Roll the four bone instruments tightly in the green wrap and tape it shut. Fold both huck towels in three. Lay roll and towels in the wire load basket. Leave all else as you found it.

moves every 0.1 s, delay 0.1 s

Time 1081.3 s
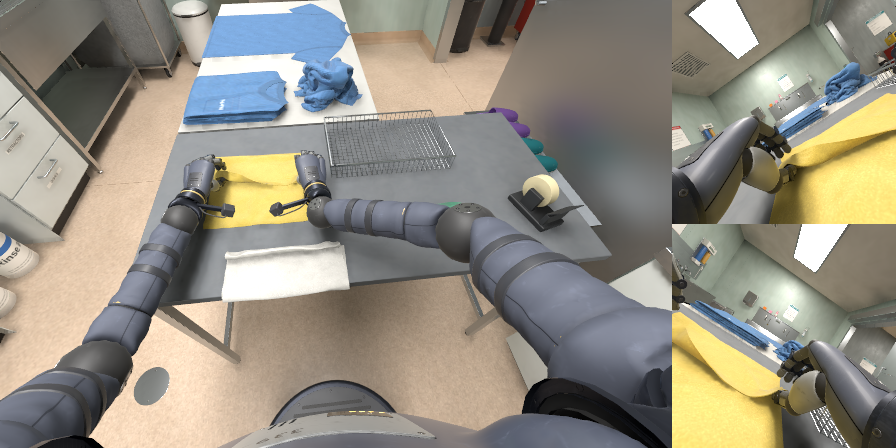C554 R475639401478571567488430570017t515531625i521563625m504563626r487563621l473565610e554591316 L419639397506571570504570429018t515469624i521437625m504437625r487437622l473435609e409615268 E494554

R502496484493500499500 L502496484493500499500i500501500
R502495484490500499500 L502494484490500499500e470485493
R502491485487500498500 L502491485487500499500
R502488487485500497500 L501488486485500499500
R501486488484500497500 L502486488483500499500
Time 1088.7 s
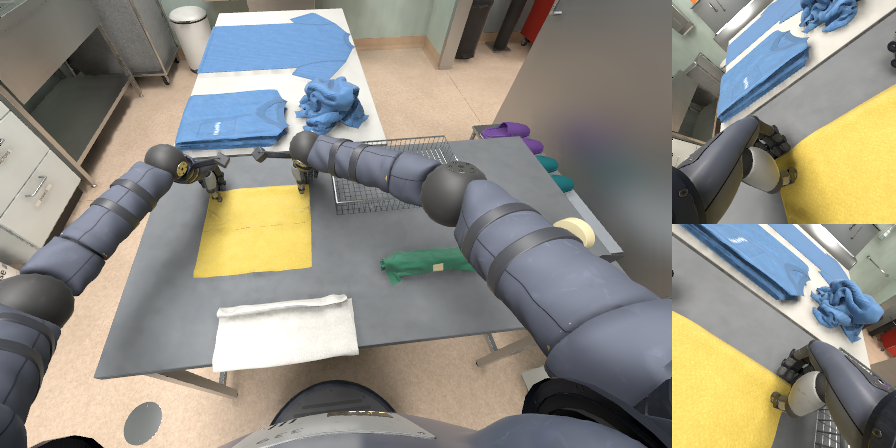C554 R475643393494600494489505599026t515526624i521568625m504567625r487568621l472570609e544575323 L419643385507600497512496401025t515473625i521433625m504434625r487432622l473430609e396591286 E494554

hold
Rm500501500
R500502500500500500500t500504500i500497500m500496500r500496500l500496500 Lt500495499i500503500m500502501r500505500l500504500
R500503500501499500500t500505500i500496500m500495500r500495500l500495500 L500505499500501500500t500494500i500504500m500504501r500506500l500505500
R501503499503499500500t500505500i500496500l500494500 L501505498502501500500i500504500r500506500l500505500
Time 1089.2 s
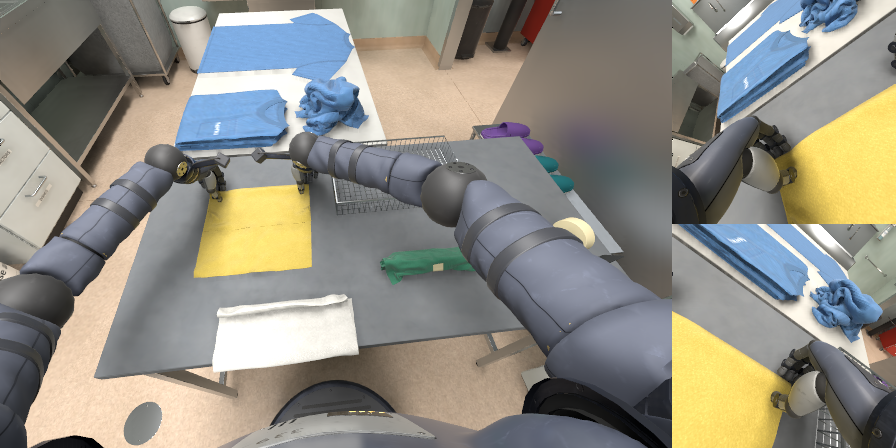C554 R475643393494600495489505599023t515528624i521566625m504565625r487566621l472568610e543575323 L419643386507600497511496401022t515471624i521434625m504434625r487434622l473432610e396591286 E494554

R501502498504500501500t500505500i500496500m500496500r500495500l500494500 L501504497503500500500t500496500i500505500m500505500r500506500l500506500
R501503498504500501500t500505500i500496500m500495500r500495500l500494500 L500504497503500500500t500495500i500505500m500505500r500506500l500506500
Rt500505500i500496500m500495500r500495500l500494500 L500504498t500496500i500505500m500506500r500506500l500506500
Rt500505500i500495500m500495500r500495500l500494500 Lt500496500i500505500m500505500r500506500l500506500
R500504501t500505500i500495500m500495500r500495500l500494500 Lt500495500i500505500m500506500r500506500l500506500
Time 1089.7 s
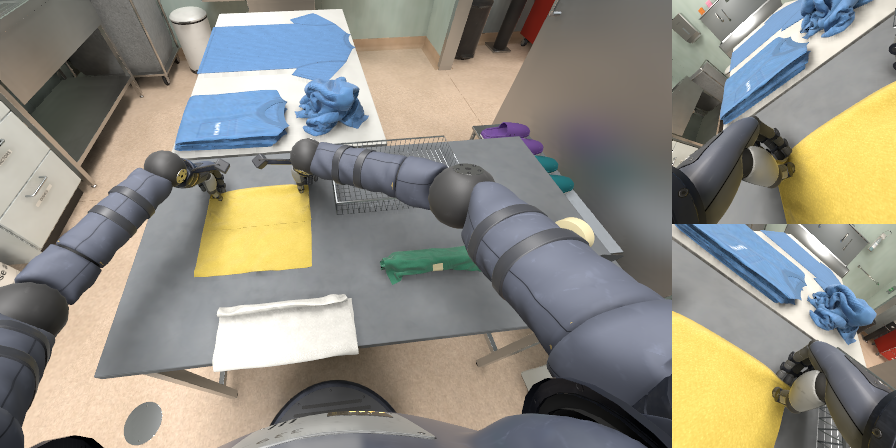C554 R475643392493600500488499599009t515534625i521559625m504557625r487558622l472558610e547576323 L420643385507600502511501401008t515465625i521441626m504442626r487445622l472442610e394593283 E494554

R501504500t500506500i500495500m500495500r500495500l501494500 L499504500t500494500i500506500m500506500r500506500l500506500
Rt500506500i500495500m500495500r500495500l501494500 L499504499t500494500i500506500m500507499r500506499l500506500
Rt500507499i500495500m500495500r500495500l500495500 L500503499t500493499i500506499m500507499l500505500
R501505500t500502499i500494500m500494500r500495500 Lt500492499i500508498m500507499r500503500
R501504500i500493499m500494499r500495500 L499504499t501494498i500505498m500503498
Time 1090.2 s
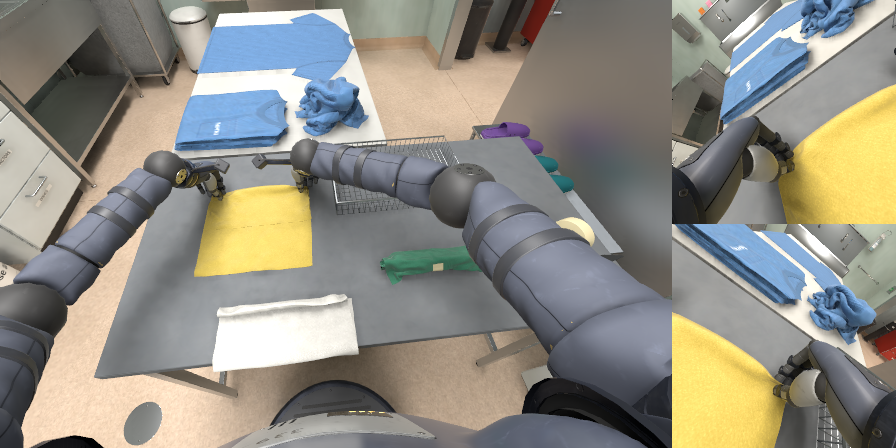C554 R475643392492600500488499599001t515537626i521554626m504552626r487550622l472549610e547576323 L420643385507600502511501401000t515462626i522447626m504447627r487452621l472450610e394593283 E494554

Rt500505499m500498499r500497500 L499504498t501488496i499507498m501504497
R501504499t500511497i500496498m501498498 Lt501484494i499508497m501505497
Rt501516496i499495498m501497498 L500503498
R501504499t501517495i499494497m501495497
R501503499
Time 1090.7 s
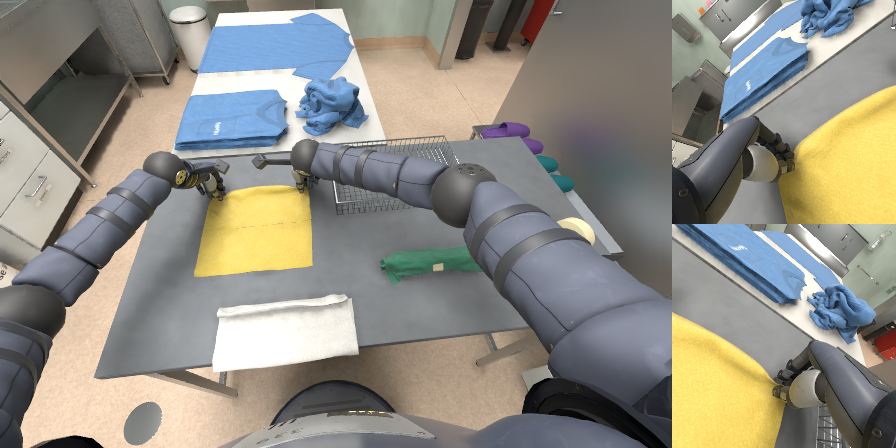C554 R475643391492600500488499599001t515536626i521551626m504552627r487547622l472549610e548576323 L420643384507600502511501401000t515461625i522448626m504447626r487453622l472451610e394593282 E494554

R501503499t501517495m500494497 L499503499
hold
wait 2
Rt501520493i499492497m501493497 Lt501482494i498510497m500507497
Rt503529488i499487494m501490495 Lt502472489i498515494m500509496
Rt504537483i498483492m501488494 Lt504465483i498519491m501511494
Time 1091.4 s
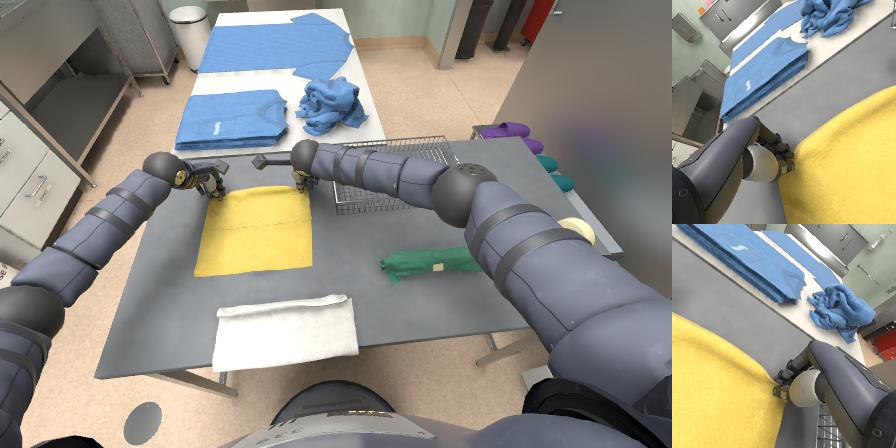C554 R475643391492600500488499599000t515536626i521551626m504553627r487547622l472549610e548576323 L420643383507600502511501401000t515461626i521448626m503448626r487453622l472451610e393593282 E494554

Lm501511494
R500502500t503538482i497483492m501488494 Lt504465482
Lt504466483
hold
Ri498480491
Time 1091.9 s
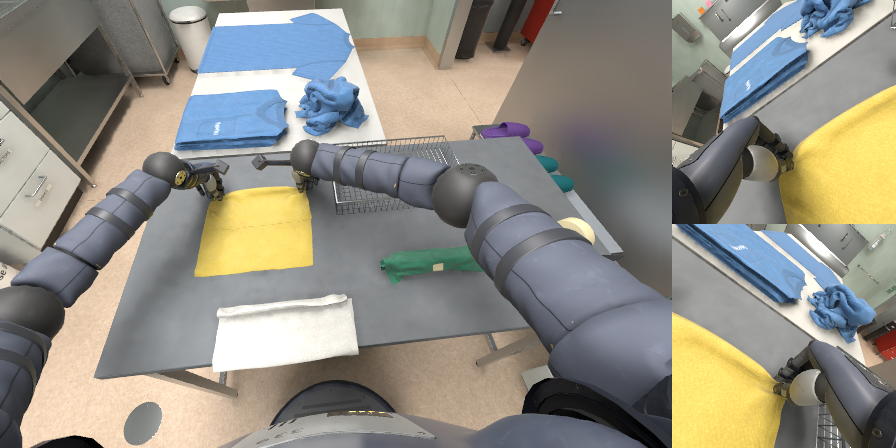C554 R475643391492600500488499599000t515539625i520553626m501550626r487547622l472549610e548576323 L420643383507600502511501401000t514460625i520447626m502449626r487453622l472451610e394593282 E494554

Rt504535483
hold
hold
R500499500502500500500 L499499499501499500500
R500495499503500500500 L500495498502499501500
R500490497504500500500 L500491497503500501500
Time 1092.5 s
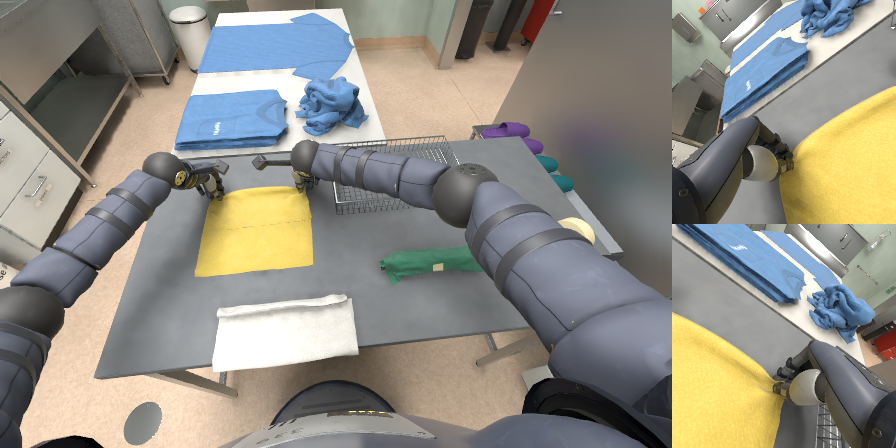C554 R476643391493600502488497599000t517540625i523553626m502549625r487547622l472549610e549576323 L420643383507600503511502401000t514460625i520447626m502449626r487453622l472451610e393593281 E494554

R501486496504500500500 L501487496504500500500
R501485496504500500500 L501485496505500500500
R501486496504500500500 L501486496505500501500
R501488497504500500500 L500487497504500501500
R500489497504500501500 L500489497504500501500
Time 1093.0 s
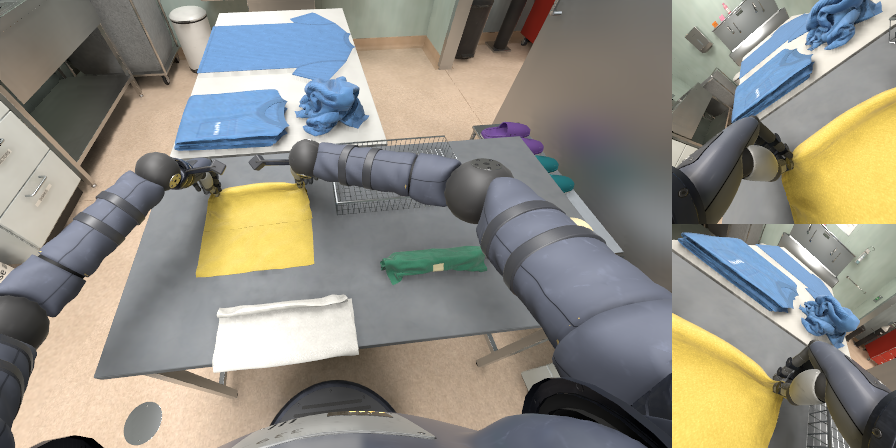C554 R476636389493599509488490599000t517540625i523553626m502549625r487547622l472549610e554574324 L420636381505599511511510401000t514460625i520447626m502449625r487453622l472451610e389592277 E494554

R501491498503500501500 L500491498503500500500
R501493498502500500500 L500494498502500500500
L500497499
hold
L500500500
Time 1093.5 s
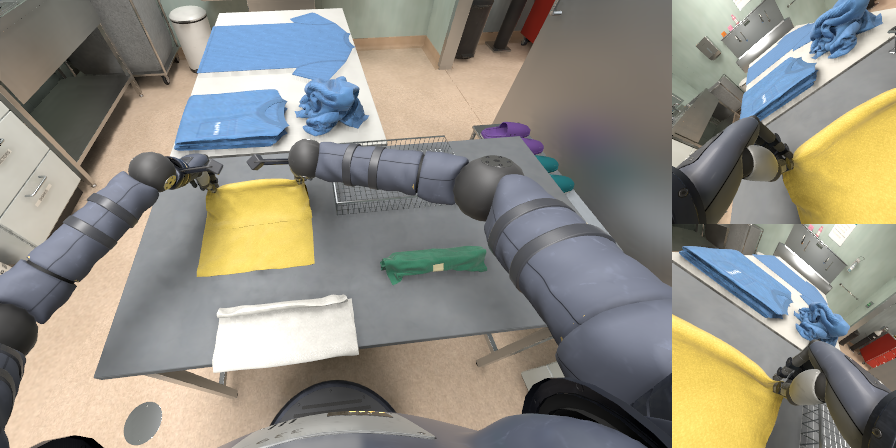C554 R476632388492599513489486598000t517540625i523553626m502549625r487547622l472549610e556574324 L420632381505599515511514402000t514460625i520447626m502449625r487453622l472451610e388592275 E494554

hold
hold
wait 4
R500495497501500501500 L501495497501500500500
R500490494502500501500 L501489495502500499500
R501486491503500501500e509493502 L501485492503500499500
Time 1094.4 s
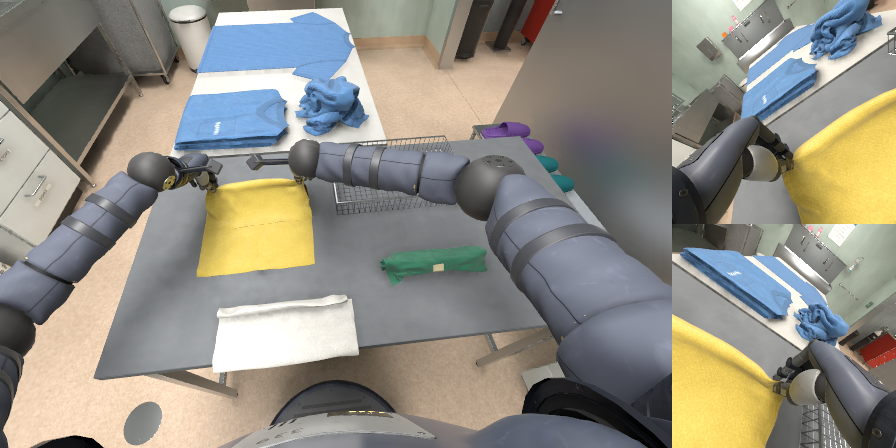C554 R476631387491599514489485598000t517540625i523553626m502549625r487547622l472549610e556574324 L420631380505599515511515402000t514460625i520447626m502449625r487453622l472451610e388592275 E494554

R502484490504500501500 L502484490504500500500
R502484489504500501500 L501484489504500500500
R502485489504500501500 L502485489504500500500
R502485489504500501500 L501485489504500500500
R502485488504500501500 L502486487504500500500
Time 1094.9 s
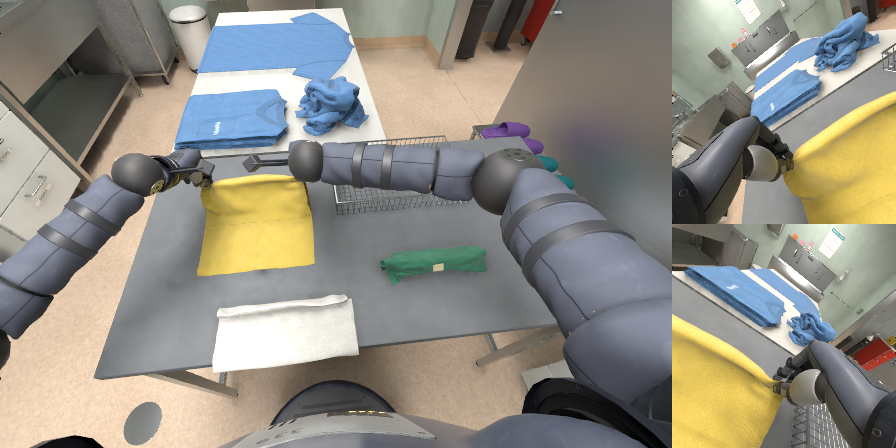C554 R477622381489597522489477597000t517540625i523553626m502549625r487547622l472549610e563571325 L421621374506597523511523403000t514460625i520447626m502449625r487453622l472451610e383591269 E494554

R502486486503500501500 L501487486504500500500
R501488485503500501500 L502487486504500500500
R502489485504500501500e506494501 L502488485503500500500
R502490484503500500500e505494501 L502490484503500500500
R502491484503500500500 L502491484503500500500
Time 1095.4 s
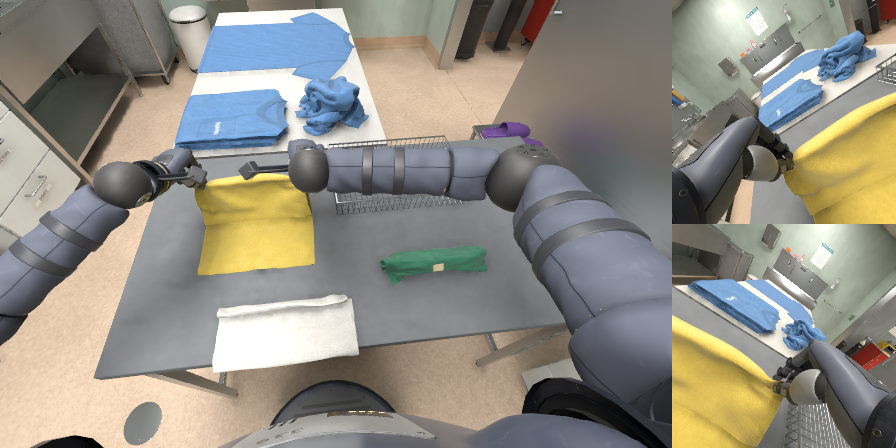C554 R478615374488595529490470595000t517540625i524553627m502549625r487547622l472549610e567569325 L422615366505595530511529405000t514460625i520447626m502449625r487453622l472451610e378589262 E494554

R502492484503500500500 L502491484504500501500
R502494483504500500500 L502493483504500501500e491494486
R502495482504500500500 L502496482504500500500
R502498481504500501500 L502498482504501500500
R502500481504500501500 L503500482504501500500
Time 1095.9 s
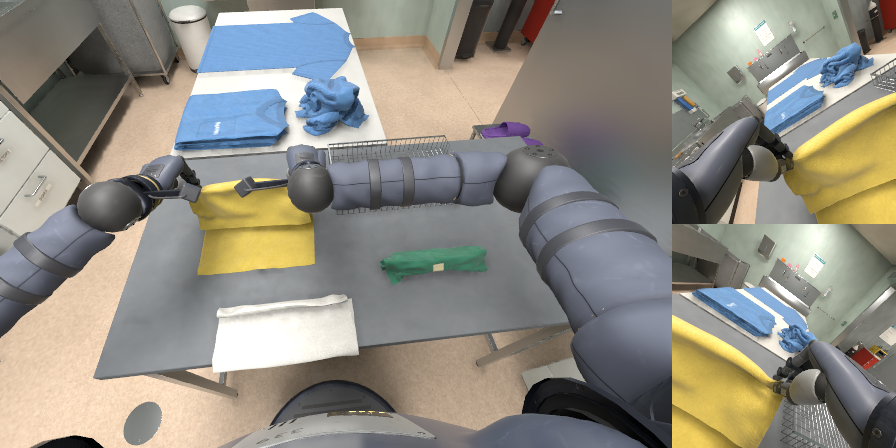C554 R479612366487593535490464593000t517540625i524553627m502549625r487547622l472549610e568569324 L423612358505593537511536407000t514460625i520447626m502449625r487453622l472451610e374587255 E494554

R502502481505500500500 L502501481505500501500
R502503482505500500500e500503499 L502504481505500501500
R502506481505500501500 L502506481505500500500
R502507482505500501500 L502507482505500500500
R502509482505500500500 L503508482505500501500
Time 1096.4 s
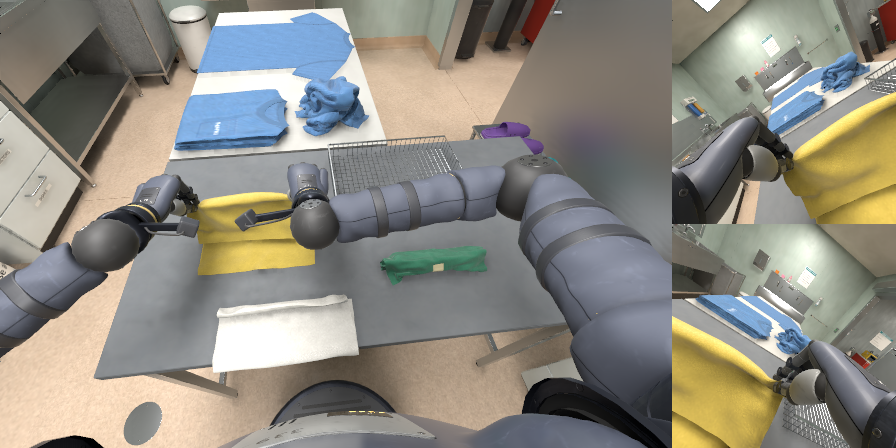C554 R480614355486589544490455589000t517541625i524553627m502549625r487547622l472549610e569574323 L424614348504589546510545411000t514460625i520447626m503449625r487453622l472451610e371586242 E494554

R501509483505500500500 L502509483505500501500
R501510484505500500500 L502510484504500501500
R502511485505500501500 L502511485504500501500
R502513485505500501500e497509497 L502512485505500500500
R502513485504500500500 L502514485505500500500
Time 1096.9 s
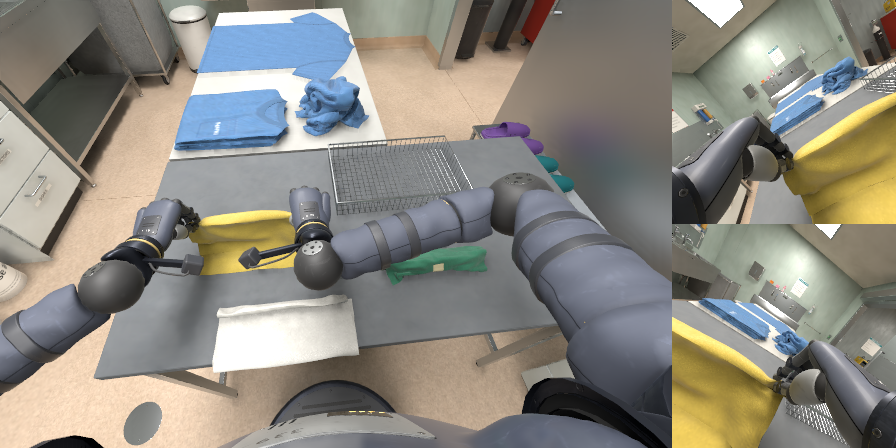C554 R481619347485584552491446584000t517541625i524554627m502549625r487547622l472549610e568580321 L425619339503584554510553416000t514460625i520447626m503450625r487453622l472451610e372587232 E494554

R502513485505500500500 L502514486505500501500e504505483
R501515486505500500500 L502515487505500501500e505506483
R501516488505500500500 L501516488505500500500e507509482
R501516489505500501500 L501516489505500500500e509511482
R501516490505500501500 L501516490505499501500e510511483
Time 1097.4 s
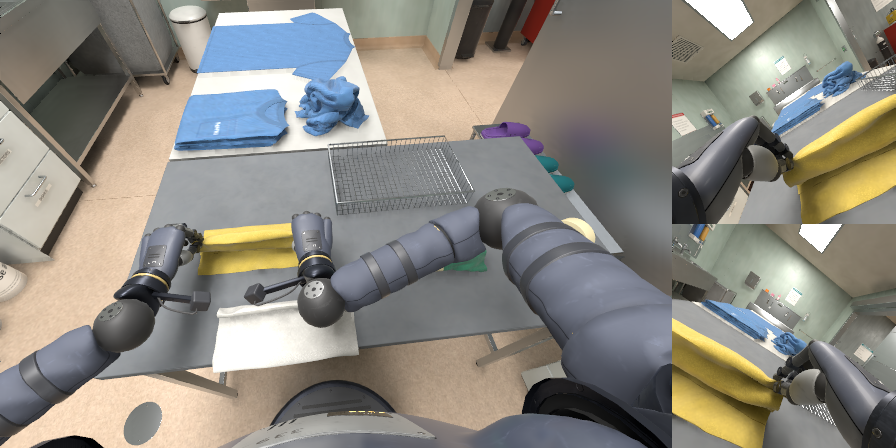C554 R481627340485579560491439578000t517541625i524554627m502549625r487547622l472549610e565586318 L426627333502579561509561421000t514460625i520447626m503450625r487453622l472451610e375591223 E494554

R502517491505500501500 L501517490505499501500
R502517491505500500500 L501517491505500501500
R501517492505500500500 L501517493505500500500
R500517494504500500500e499516490 L501517494505500500500
R500516496504500501500e502518488 L501516495504500501500
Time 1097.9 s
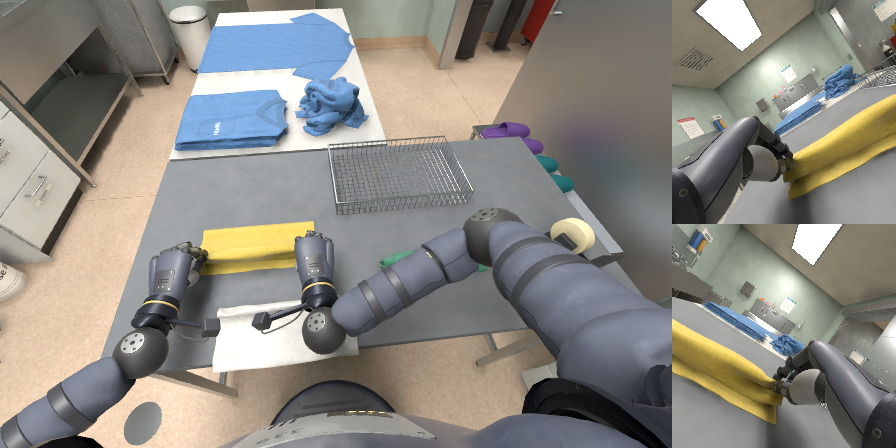C554 R482636336484573567492432573000t517541625i524554627m502549625r487547622l472549610e563594314 L426636329501573569509568427000t514460625i520447626m503450625r487453622l472451610e382599214 E494554

R501512497503500501500e502514490 L501512497503500501500
R501509498502500500500 L500508498502500500500
L500505499
hold
R500500500
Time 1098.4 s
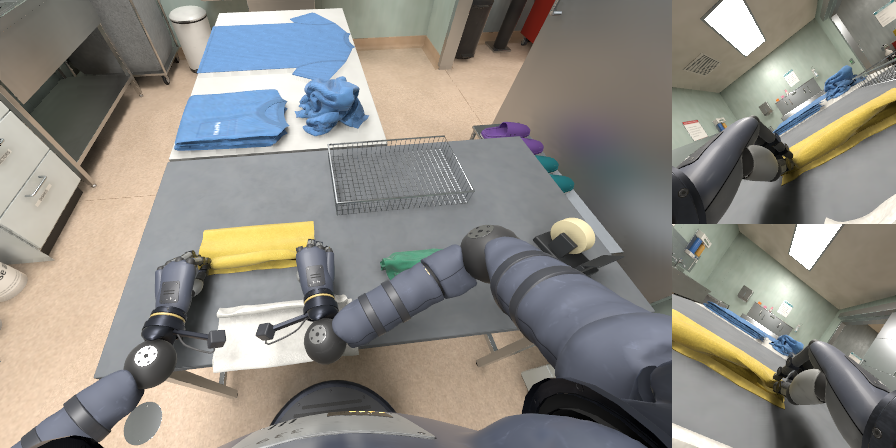C554 R482640335484571569492429570000t517541625i524554627m502549625r487547622l472549610e563598311 L427640328500571571508570430000t514460625i520447626m503450625r487453622l472451610e386601212 E494554

hold
L500499500
R501499500t501524489i496486494m502495497r500504500l500504500 L500498500501500500500t503476489i500513494m502504497r500496500l500497500
R501497500500499500500t499505496i498498497m502505499r500508500l500510500 L499498499t502494496i501500498m501495499r500489501l499491500
R501497499t498492499i498509500m502512500r500511500l500512500 L500498498t501508499i501492499m501489500r500486500l500486500
R501498498t498489500i499510500m501512500r500513501l500511500 L500498498t500510500i501491500m501489501r501491499
R501499496t498487501i499507499m502510500r500509500 L500499496499500500500t500512501i501491500m501491501r500493499
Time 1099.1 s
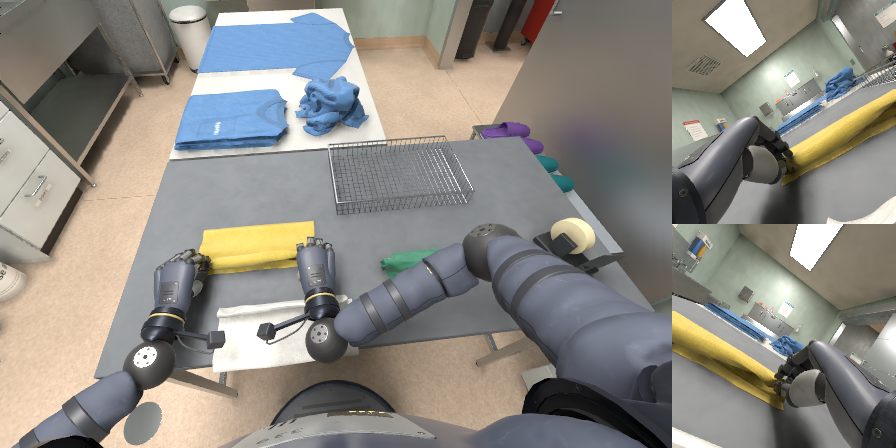C554 R482639334483571569492429570004t516539623i522559626m503557625r487556622l472559610e564597311 L426639327501570571508571430004t515462623i521443625m504442625r487442622l472440610e385601211 E494554

R501499495498500500500t499494501i499502499m501504500l501504500 L501499495498500500500t500505500i500496500m500497500l501497500
R501499493497500500500t500499500i500499499 L501499493497500500500t500501500
R501499491496500500500m500499500 L501499491495501500500i500501500m500501500
R501499489493500499500i500499500 L501498489493500499500m500501500
R501498489491500499500 L502497489492500499500
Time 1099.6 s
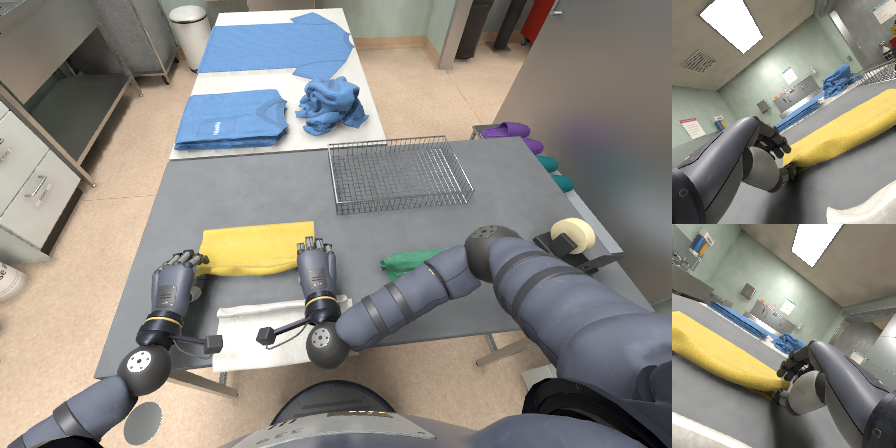C554 R483639331483574565491433574017t515531624i521563625m504563625r487563622l473564610e565598310 L427639323501574567508567426017t515469624i521437625m504437625r487437621l473436610e382596210 E494554

R501496489489500499500e502497502 L502497490489500499500
R501495490487500498500e503495503 L501496491487500499500
R501494494486500498500e505494504 L500493494485500498500
R501492498485500498500e506493504 L500491497484500498500
R500490502484500498500e506492505 L501491500484500498500
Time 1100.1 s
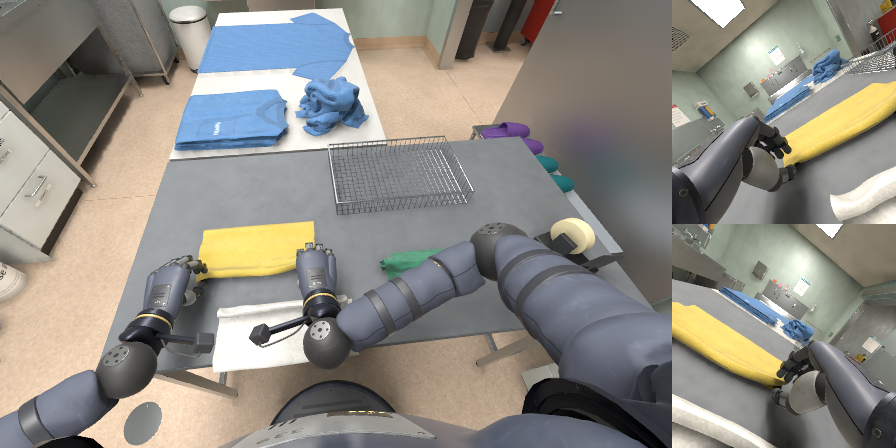C554 R484637325486588546490452587017t515531624i521563625m504563625r487563622l473565610e568596312 L427637318503588548510548413016t515469624i521438625m504438625r487437621l473436610e372585218 E494554

R500490504484500498500e506491505 L500490503484500498500
R500491505486500499500e505491505 L500491505485500498500
R499493506488500499500 L499493506488500499500
R499496504493500499500 L500497504493500499500
hold
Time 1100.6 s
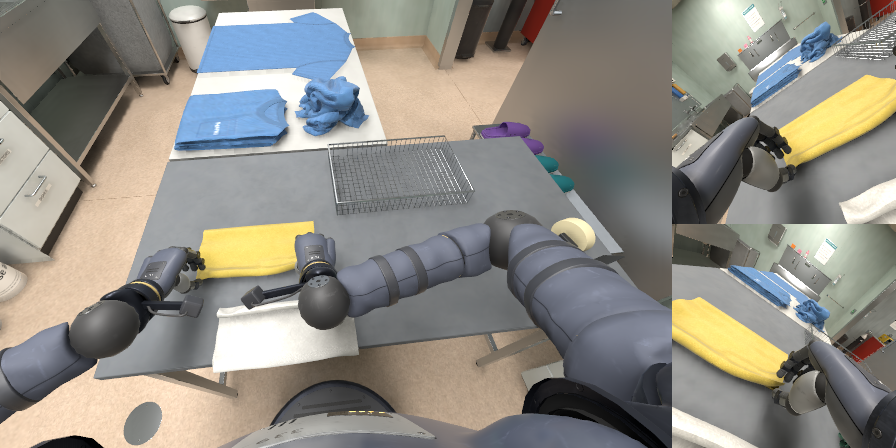C554 R483633327488597522489477597017t515531624i521563625m504563625r487563622l473565610e570592314 L427633319505597525511524404016t515469624i521438625m504438625r487437621l473436610e368581228 E494554

hold
hold
R500499504499500500500t500491500i500509500m500509500r500509500l500508500 L500499505499500500500t500509500i500491500m500491500r500491500l500492500
R499498510497500500500 L500498510498500500500
R498498516496500499500l500508499 L500498515497500500500l500492499
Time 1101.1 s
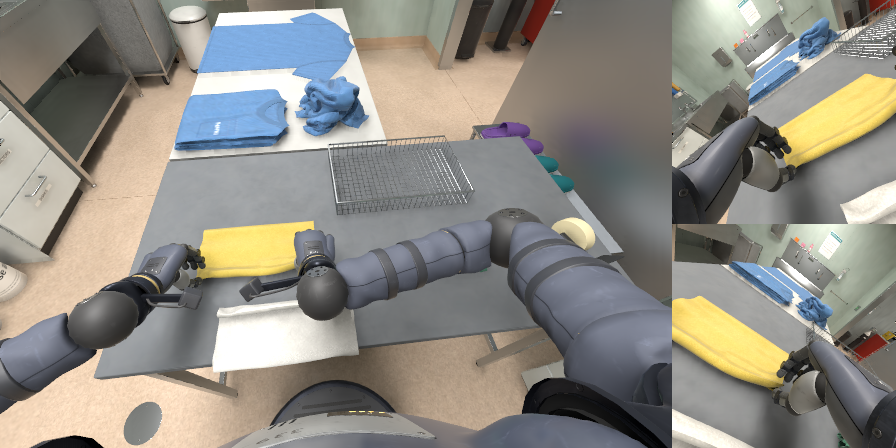C554 R483633328489597520489478597025t515527624i521567625m504567625r487567622l473568610e570591315 L427632321506597523511522403024t515473624i521434625m504433625r487433621l473432610e369582230 E494554

R498498518496500499500 L500498519496500500500
R497496519496500499500 L501497521495500500500l500498500
R497496520496501499500e498490506 L501496520495500500500
R497497520495501499500e498490506 L500497520495500500500
R497498519495500499500e498492505 L500497520495500500500
